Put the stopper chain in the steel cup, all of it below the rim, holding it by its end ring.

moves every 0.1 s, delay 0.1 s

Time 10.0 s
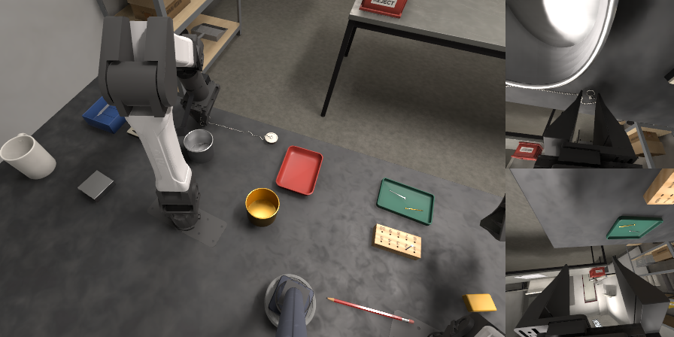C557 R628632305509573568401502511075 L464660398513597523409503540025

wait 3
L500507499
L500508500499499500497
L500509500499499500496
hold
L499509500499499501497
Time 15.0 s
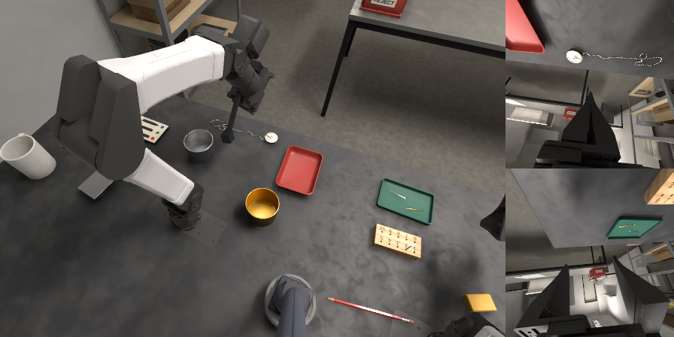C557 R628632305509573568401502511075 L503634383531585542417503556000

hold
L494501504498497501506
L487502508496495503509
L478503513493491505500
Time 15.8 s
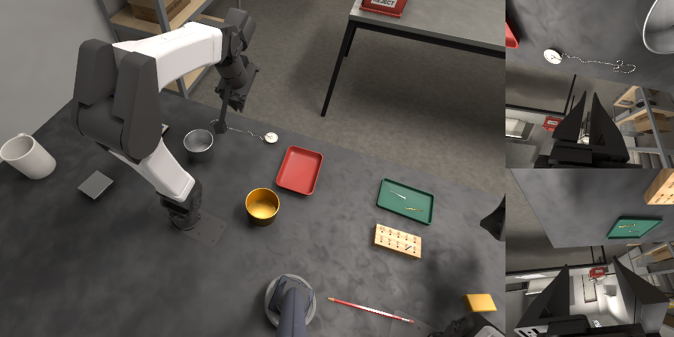C557 R628632305509573568401502511075 L491637389518592534409502541023

L467526512490489504505
L476533507492492503500
L486535504496496502500
L493532500
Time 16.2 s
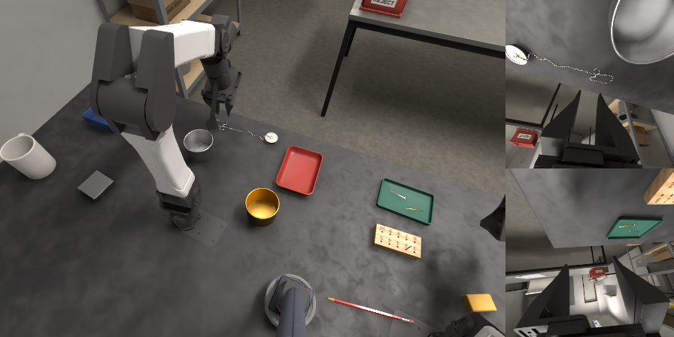C557 R628632305509573568401502511075 L481646393510596526404502528030

L495525498498500501500
L497517498
L497511499
L497507499
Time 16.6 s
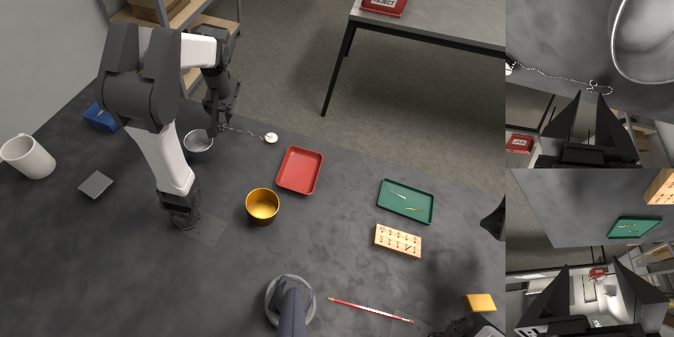C557 R628632305509573568401502511075 L480653393509597525404502527030

hold
hold
L498505499
L498505499499500501500
L497508499499499501500
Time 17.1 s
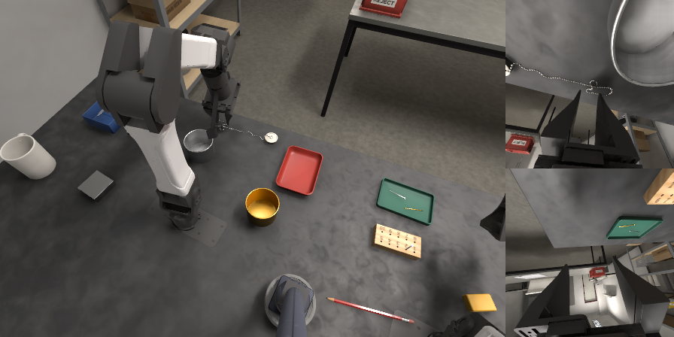C557 R628632305509573568401502511075 L480654393509597525404502527030

L496511499
L496513499498498501500
L495513500
L495512500499498502500
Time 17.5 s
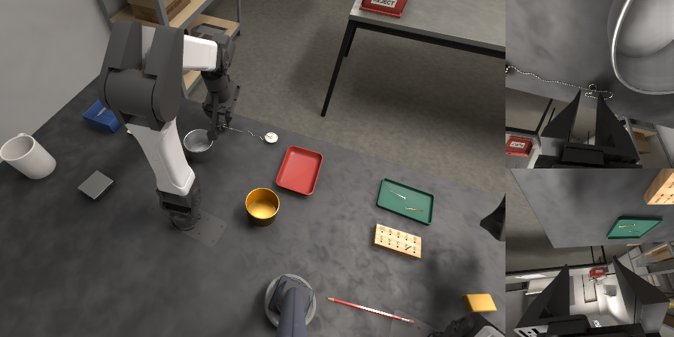C557 R628632305509573568401502511075 L480657393508597524404502526030

L495510500499498502500
L496509500
L497508499
L497507499
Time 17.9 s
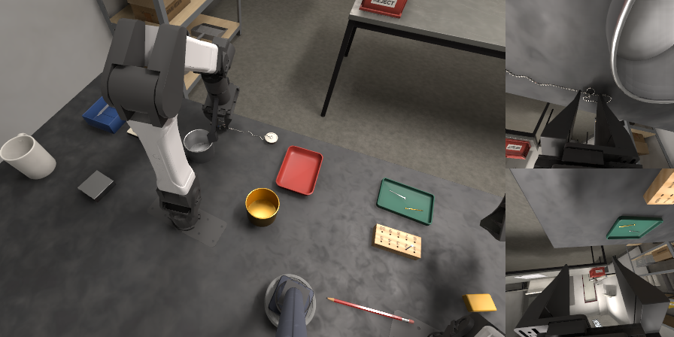C557 R628632305509573568401502511075 L479659393507597523403501526030

L497507499
L497507500
L497507499499498501500
L497506499499498501497
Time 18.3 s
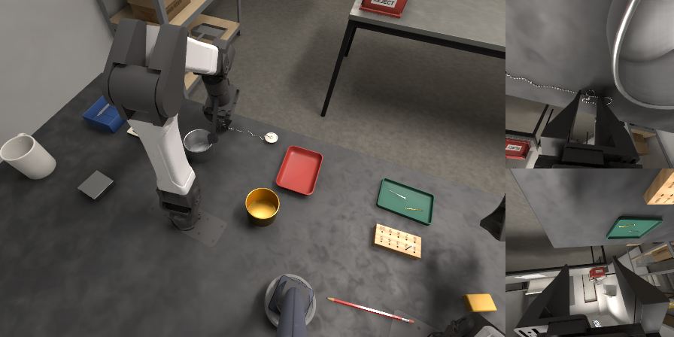C557 R628632305509573568401502511075 L479660393507597524403501526030

L497506499499498501495
hold
hold
hold
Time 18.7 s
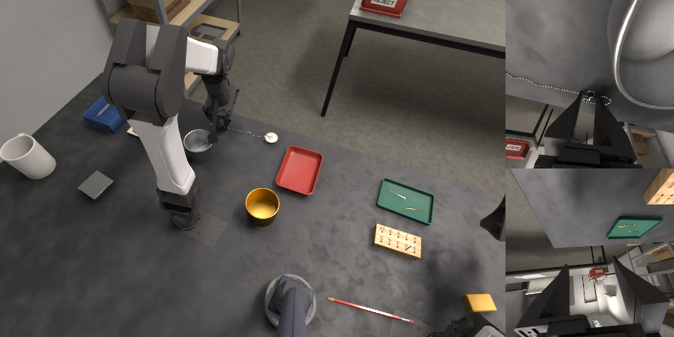C557 R628632305509573568401502511075 L479660393507597524403501525025

hold
hold
hold
hold
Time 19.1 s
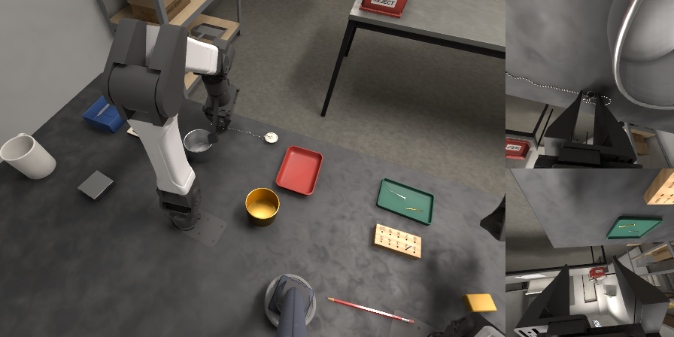C557 R628632305509573568401502511075 L479660393507597524403501525025

hold
L497507499
L497507498499499501497
L496507499499499501496
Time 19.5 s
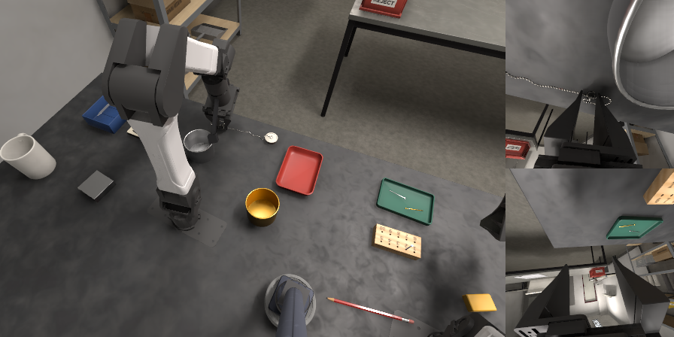C557 R628632305509573568401502511075 L479660393507597524403501525025

L496508498499498501497
hold
L495507498499499502497
hold
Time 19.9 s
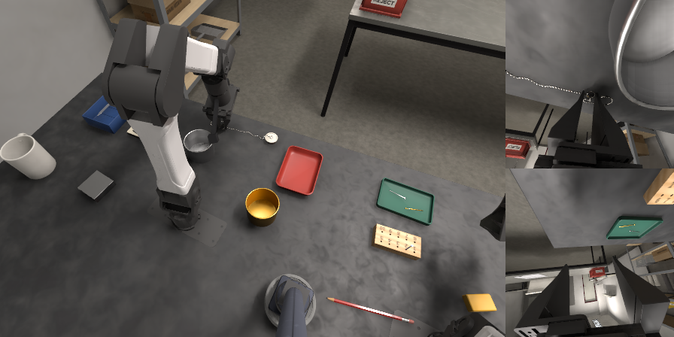C557 R628632305509573568401502511075 L479660393508597524403502525016

L496508498499499501497
hold
L496507498499499502497
L495507497
hold
L496507497498499501496
L496507497498499501508
hold
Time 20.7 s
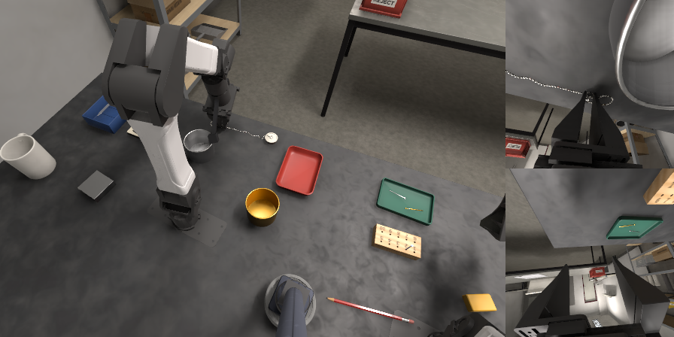C557 R628632305509573568401502511075 L479660393508597524403502525013

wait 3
L498498496501500501500
L502488494503501500500
L513475491507502499500
L527464489510504498500
L540460484511506498500
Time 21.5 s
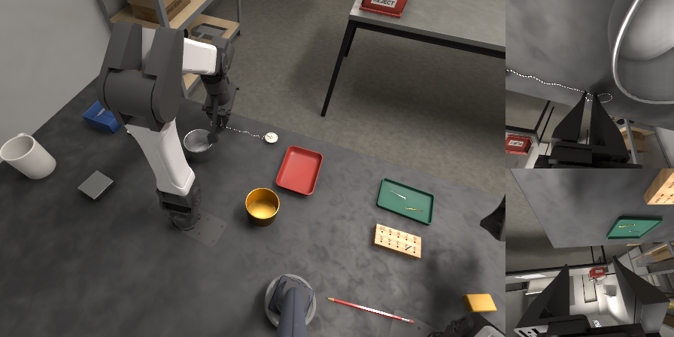C557 R628632305509573568401502511075 L481656392509596527404501526013

L543463481510506498500
L544463482510506497500
L545459484511506496500
L543452486512506496500
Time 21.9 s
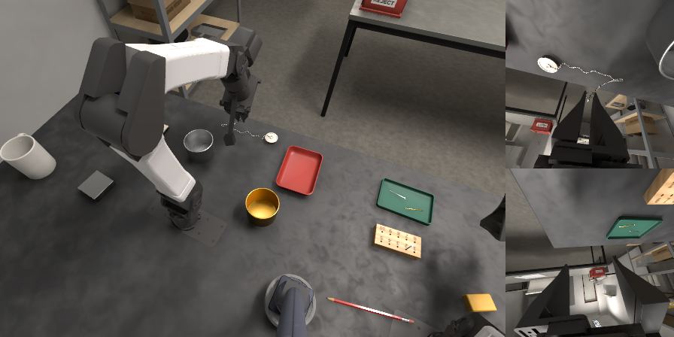C557 R628632305509573568401502511075 L496644386515591538406501535013

L538448487512505496500
L530444489512505495500
L522442491511504495500
L514439494511503495500
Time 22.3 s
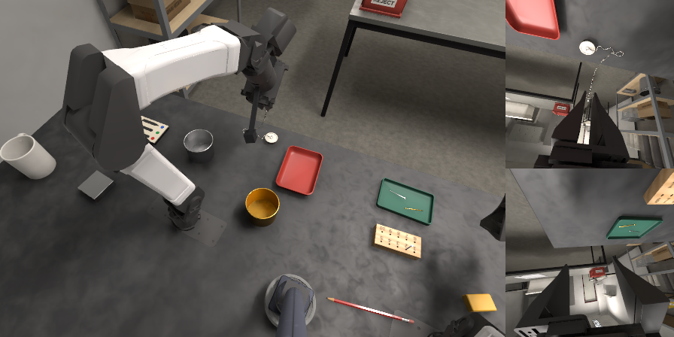C557 R628632305509573568401502511075 L511626381524584549410500543013

L509437496511503495500
L504435497510503495500
L501435498510502495500
L500439499509502495500
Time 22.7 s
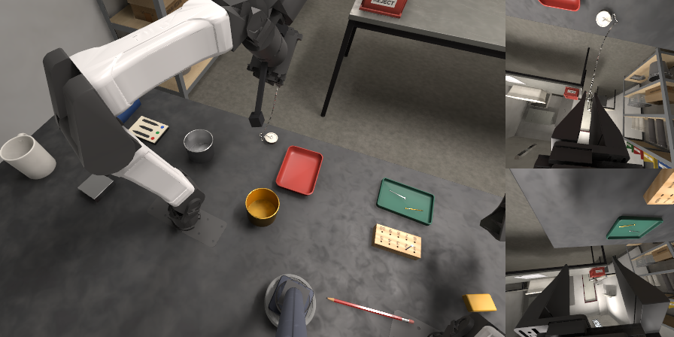C557 R628632305509573568401502511075 L515602380532575559412500547013

L500446499508502496500
L499461500507501498500
L500474500505500499500
L500481500504500500500
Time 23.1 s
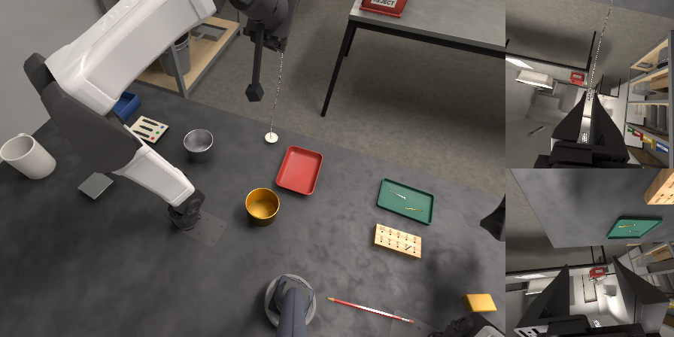C557 R628632305509573568401502511075 L516585379537567564413502549013

L499480501504500499500
L496471500506499498500
L493462499507498497500
L488458498508498497500
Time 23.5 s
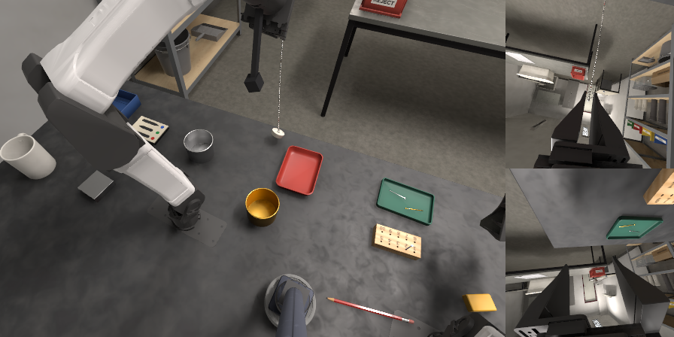C557 R628632305509573568401502511075 L515577379538563568413501548013

L483460497507497498500
L477470495506496499500
L473480494504495500500
L466490493503494500500
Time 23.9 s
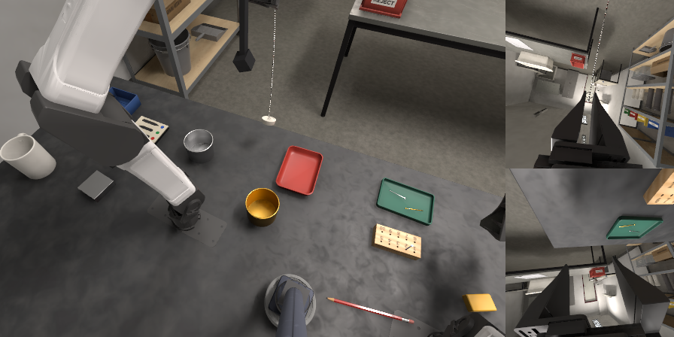C557 R628632305509573568401502511075 L510563378539555574411501545013

L459492493502492500500
L452494490503490500500
L449498488502490500500
L450501487502490500500
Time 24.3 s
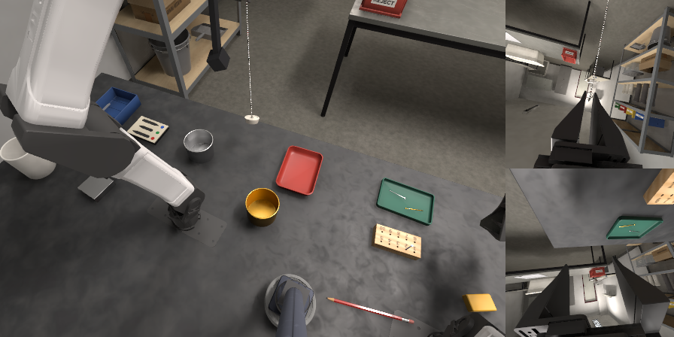C557 R628632305509573568401502511075 L497560376532553579407501537013

L453502488501489501500
L459503489501490501500
L463503491501490501500
L469504492501491501500
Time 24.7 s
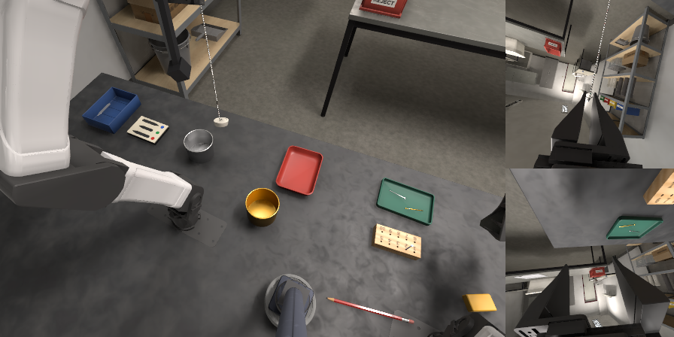C557 R628632305509573568401502511075 L477560371518550585402500521013

L474502493501492500500
L479501493501493500500
L484500495501494500500
L492501497500496500500
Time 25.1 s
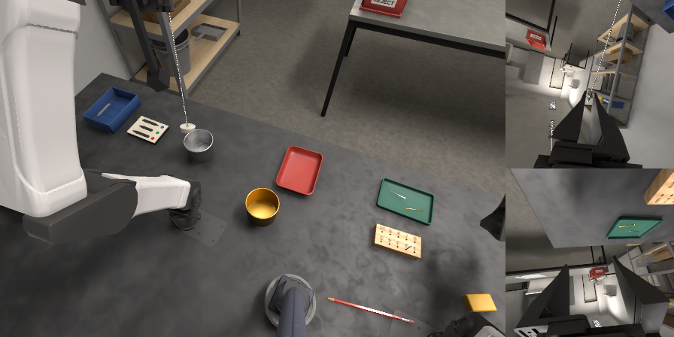C557 R628632305509573568401502511075 L468560369508548587400500509013

L496502498500498499500
hold
hold
L501500500500500500500
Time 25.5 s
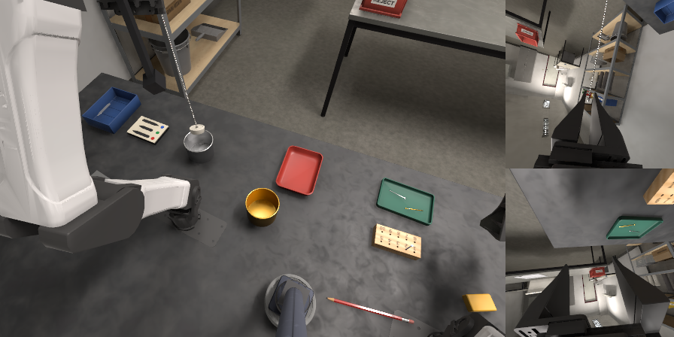C557 R628632305509573568401502511075 L466560369504548588400500504013

hold
hold
hold
L500500500
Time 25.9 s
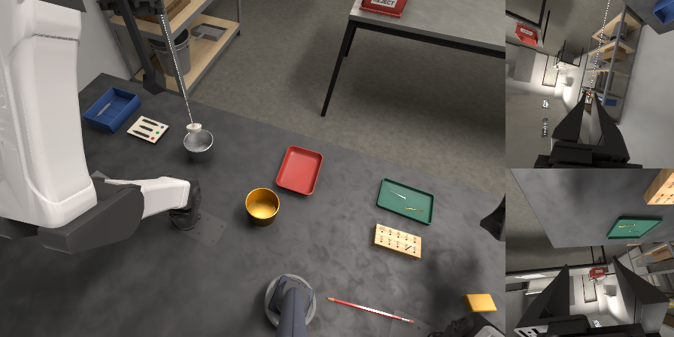C557 R628632305509573568401502511075 L466560369504548588400500504013

hold
hold
hold
hold
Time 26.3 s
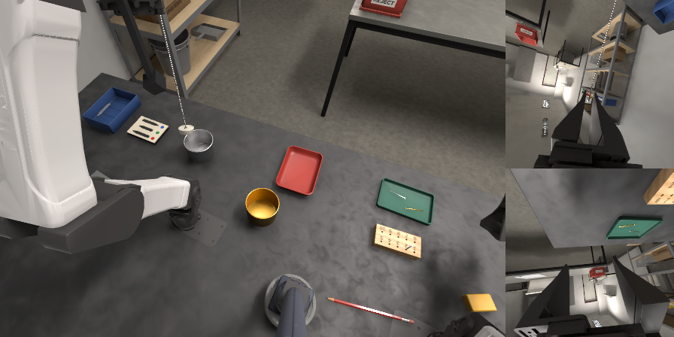C557 R628632305509573568401502511075 L466560369504548588400500504013

hold
hold
hold
hold
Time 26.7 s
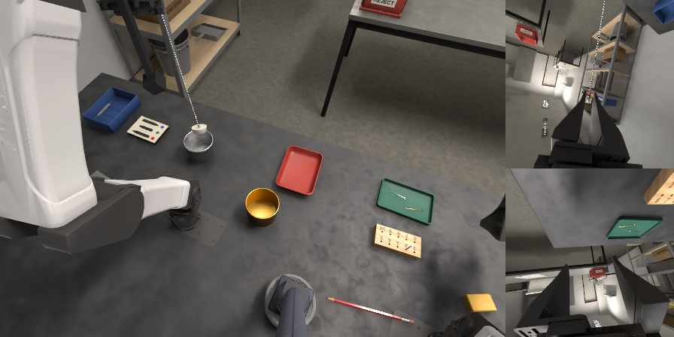C557 R628632305509573568401502511075 L466560369504548588400500504013

hold
hold
hold
hold
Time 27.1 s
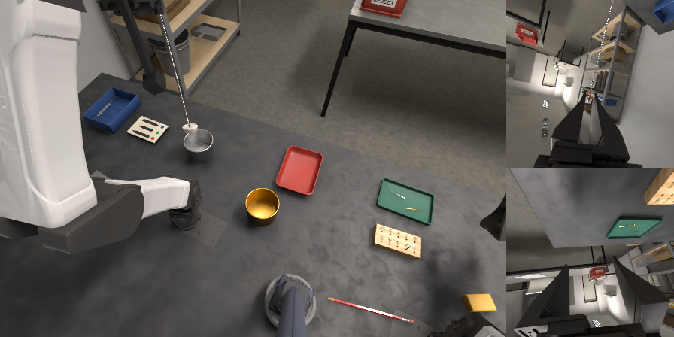C557 R628632305509573568401502511075 L466560369504548588400500504013

hold
hold
hold
hold
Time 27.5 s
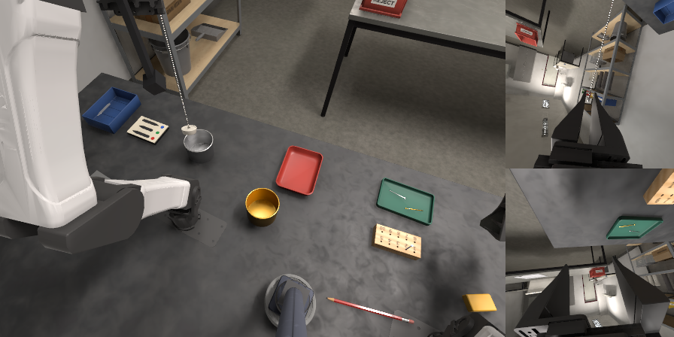C557 R628632305509573568401502511075 L466560369504548588400500504013

hold
hold
hold
hold
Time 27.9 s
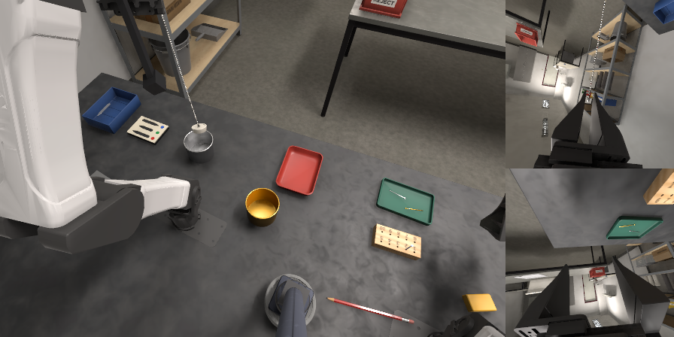C557 R628632305509573568401502511075 L466560369504548588400500504013

hold
hold
hold
hold
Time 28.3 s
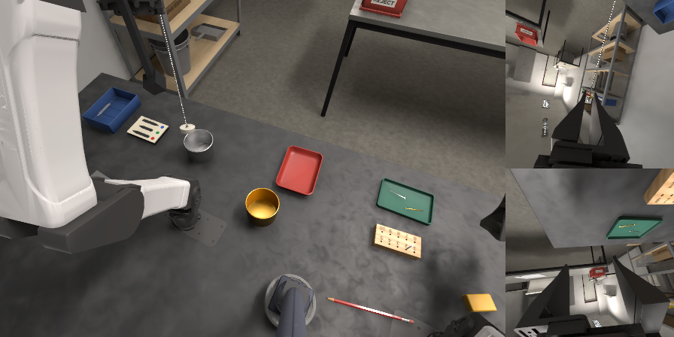C557 R628632305509573568401502511075 L466560369504548588400500504013

hold
hold
hold
hold
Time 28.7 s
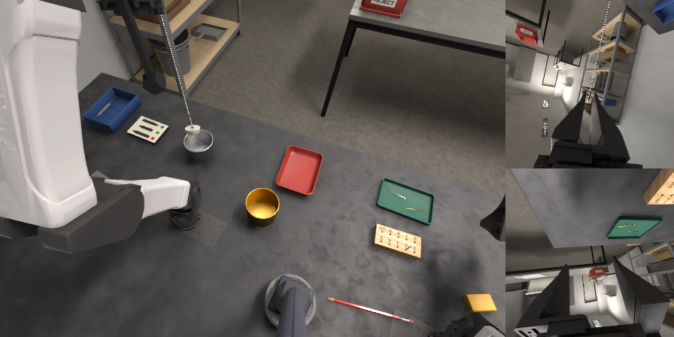C557 R628632305509573568401502511075 L466560369504548588400500504013

hold
hold
hold
hold
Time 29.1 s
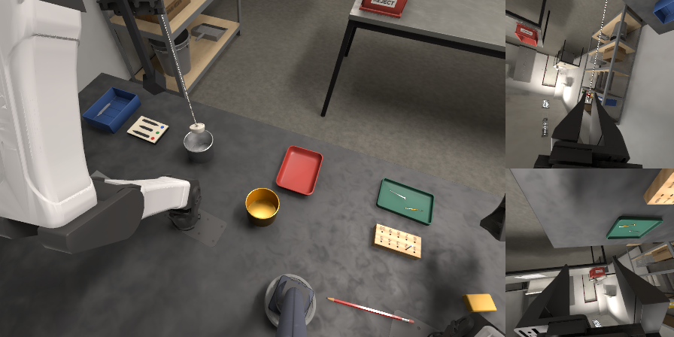C557 R628632305509573568401502511075 L466560369504548588400500504013

hold
hold
hold
hold
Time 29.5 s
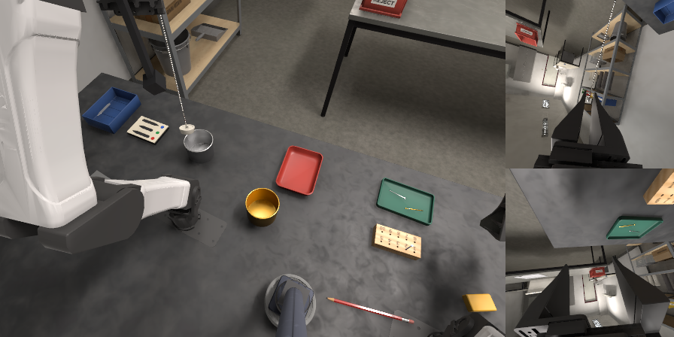C557 R628632305509573568401502511075 L466560369504548588400500504013

hold
hold
hold
hold
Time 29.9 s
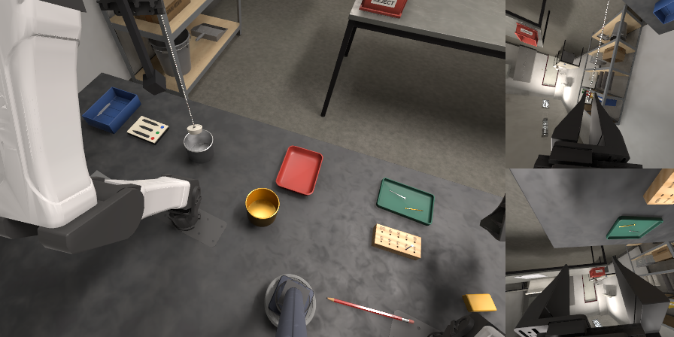C557 R628632305509573568401502511075 L466560369504548588400500504013

hold
hold
hold
hold
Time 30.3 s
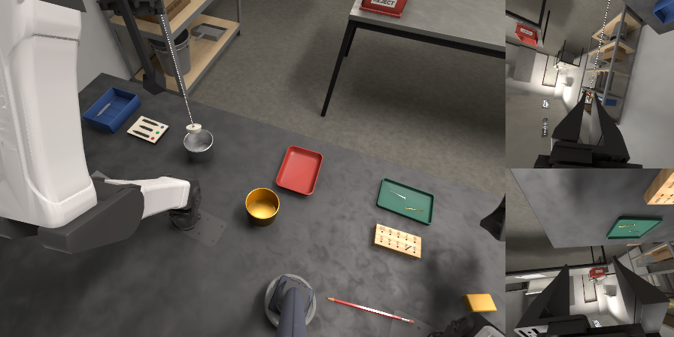C557 R628632305509573568401502511075 L466560369504548588400500504013

hold
hold
hold
hold
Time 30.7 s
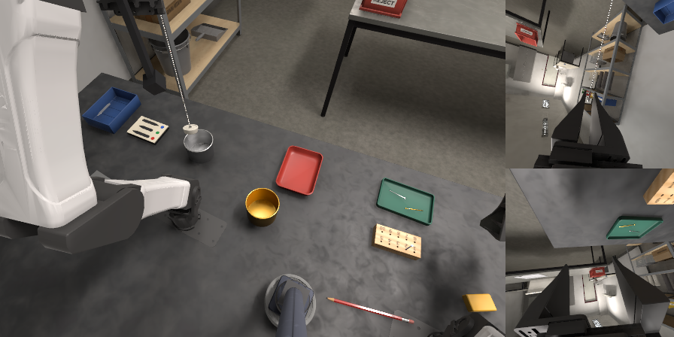C557 R628632305509573568401502511075 L466560369504548588400500504013

hold
hold
hold
hold
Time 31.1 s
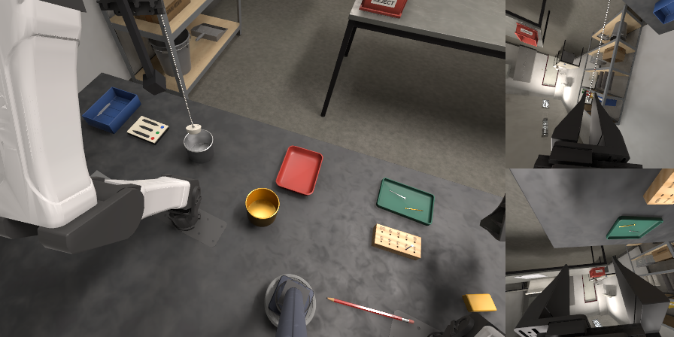C557 R628632305509573568401502511075 L466560369504548588400500504013

L502501499
L504504497499501500500
L505508496498501499500
L504512495497501499500
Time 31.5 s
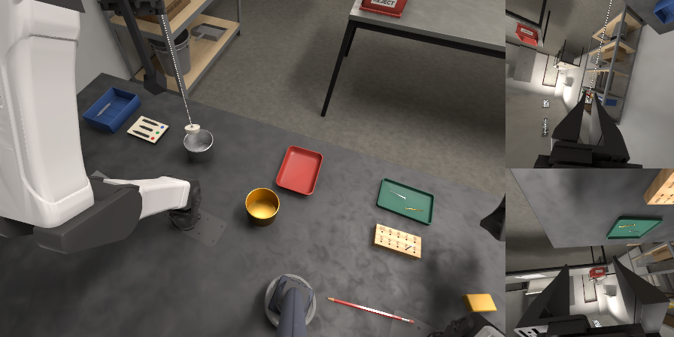C557 R628632305509573568401502511075 L466560368505548588400500505013

L502516496496499500500
L500519497496498500500
L500524498495497500500
L499528499494496500500
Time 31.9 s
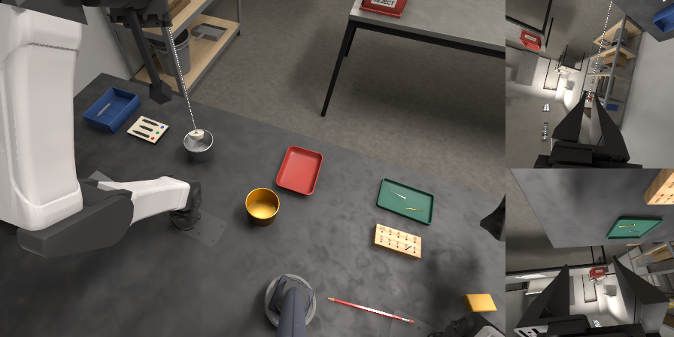C557 R628632305509573568401502511075 L468566367506552585400501506013

L500531500494496500500
L499534501494495500500
L499540503494494499500
L498545504494494499500
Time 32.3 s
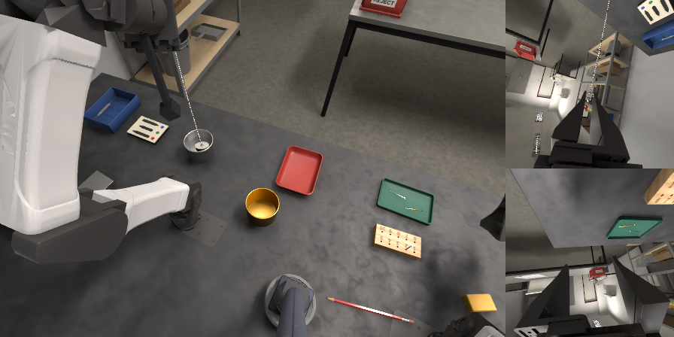C557 R628632305509573568401502511075 L468580366501561579400501501013

L497548505494493499500
L496549505494492499500
L496551505494492499500
L496553504493492499500
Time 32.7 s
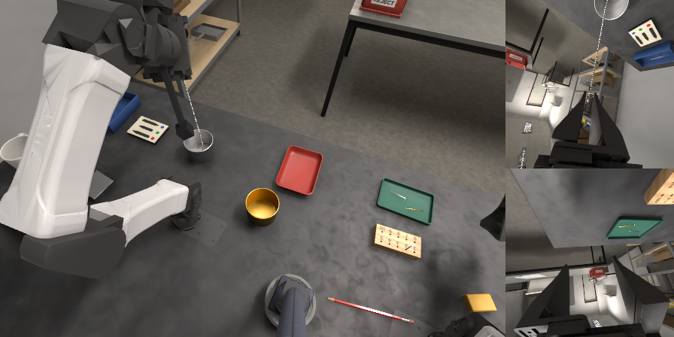C557 R628632305509573568401502511075 L467595368497567574400502495013

L496552504493492499500
L496551504494491499500
L496552505494491499500
L496553505494492499500
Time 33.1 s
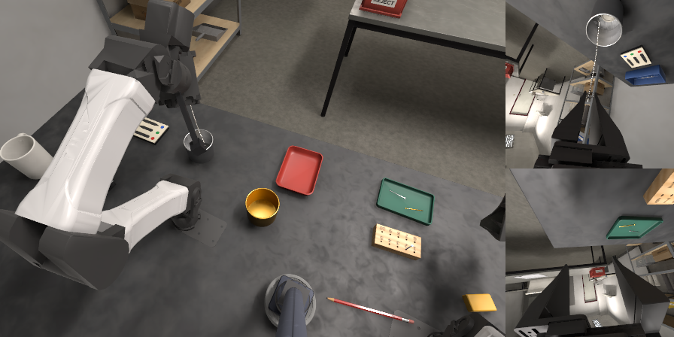C557 R628632305509573568401502511075 L467614369492573567401503486013

L495551504494492499500
L496552504494492499500
L496549503494493499500
L496546502494494499500
